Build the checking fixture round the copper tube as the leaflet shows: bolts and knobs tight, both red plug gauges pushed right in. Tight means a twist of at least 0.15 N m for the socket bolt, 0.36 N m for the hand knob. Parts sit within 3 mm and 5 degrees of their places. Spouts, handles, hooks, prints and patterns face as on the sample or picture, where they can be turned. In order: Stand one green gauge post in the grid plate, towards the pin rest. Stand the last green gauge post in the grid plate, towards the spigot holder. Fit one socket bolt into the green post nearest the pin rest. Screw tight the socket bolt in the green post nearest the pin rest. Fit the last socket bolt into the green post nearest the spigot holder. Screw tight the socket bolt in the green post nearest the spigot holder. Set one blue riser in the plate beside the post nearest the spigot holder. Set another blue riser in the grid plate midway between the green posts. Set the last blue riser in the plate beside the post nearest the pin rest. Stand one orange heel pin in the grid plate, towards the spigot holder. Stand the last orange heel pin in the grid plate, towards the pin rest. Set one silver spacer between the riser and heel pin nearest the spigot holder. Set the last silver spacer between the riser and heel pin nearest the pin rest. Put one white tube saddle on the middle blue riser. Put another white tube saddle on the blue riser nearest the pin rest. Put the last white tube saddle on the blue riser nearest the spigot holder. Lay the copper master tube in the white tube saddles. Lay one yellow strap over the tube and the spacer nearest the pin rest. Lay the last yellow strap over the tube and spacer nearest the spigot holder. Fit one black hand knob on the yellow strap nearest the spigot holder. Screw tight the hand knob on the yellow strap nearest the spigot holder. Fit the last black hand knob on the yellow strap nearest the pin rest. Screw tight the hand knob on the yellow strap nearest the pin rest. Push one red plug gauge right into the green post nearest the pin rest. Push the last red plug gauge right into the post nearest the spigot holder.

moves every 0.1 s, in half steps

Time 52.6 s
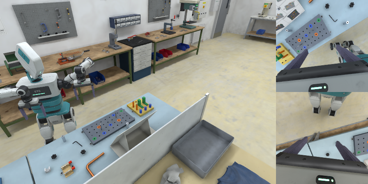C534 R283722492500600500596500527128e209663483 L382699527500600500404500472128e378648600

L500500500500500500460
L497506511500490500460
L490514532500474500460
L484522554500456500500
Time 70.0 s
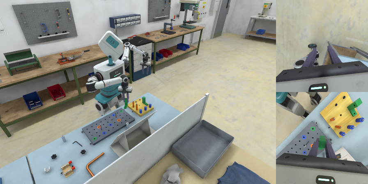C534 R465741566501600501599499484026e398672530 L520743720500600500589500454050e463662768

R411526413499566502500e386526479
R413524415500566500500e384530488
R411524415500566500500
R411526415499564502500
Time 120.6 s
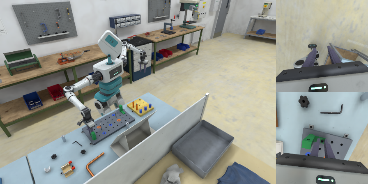C534 R389777492500600500421500561020e338693545 L512743735500600500591500458050e453663779

R500500500500386500500
R500498500500386500500
R500498500500386500500
R500500500499386498500
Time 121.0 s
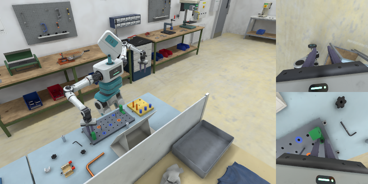C534 R389777492500600500402500480020e338693545 L512743735500600500591500458050e453663779

R500500500499384498500
R500500500500384500500
R499500498500386500500
R499500498500386500500
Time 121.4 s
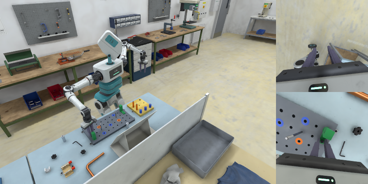C534 R389777492500600500453500412020e338693545 L512743735500600500591500458050e453663779

R500500500500386500500
R501500502500386500500
R501500502500384500500
R500500500500384500500
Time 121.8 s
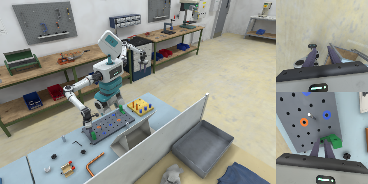C534 R389777492500600500527500404020e338693545 L512743735500600500591500458050e453663779

R499500498500386500500
R500500500500386500500
R500500500500386500500
R500500500500386500500e496506501
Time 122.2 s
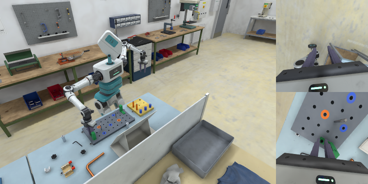C534 R389777492500600500591500458020e338693545 L512743735500600500591500458050e453663779

R500500500500384500500
R500500500500410500480
R500500500498458501500
hold
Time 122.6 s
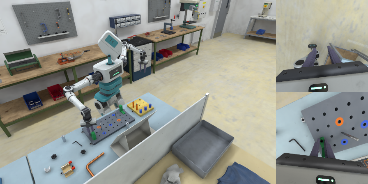C534 R389777492500600500598500519020e338693545 L512743735500600500591500458050e453663779

hold
hold
R500500500502500499500
hold
